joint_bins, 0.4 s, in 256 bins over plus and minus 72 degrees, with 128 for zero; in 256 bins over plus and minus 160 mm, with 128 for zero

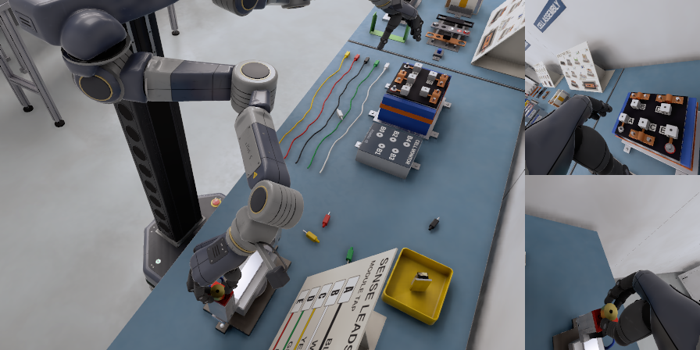R joints -28 85 87 71 -121 -87 85, 486 -370 171, 0 -1 -100, -60 -80 1, 19, tips 16 29 124, 24 63 125, 5 63 125, -10 43 56, -22 41 51. L joints 85 69 -65 104 40 -94 55, 442 510 231, 8 1 -100, -59 -81 -6, 96, tips 15 12 123, 21 -106 124, 4 -106 125, -13 -107 122, -28 -104 102. Torso joints 638. Base. Camera 754 -587 902, -38 52 -76, 81 59 -1

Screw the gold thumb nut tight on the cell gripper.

135 128 127 118 129 115 146 12 128 128 128 128 128 128 128 128 128 128 128 128 128 128 128 128 127 128 128 128 129 128 255 128 128 128 128 128 128 128 128 128 128 128 128 128 128 128 130 128 128 128
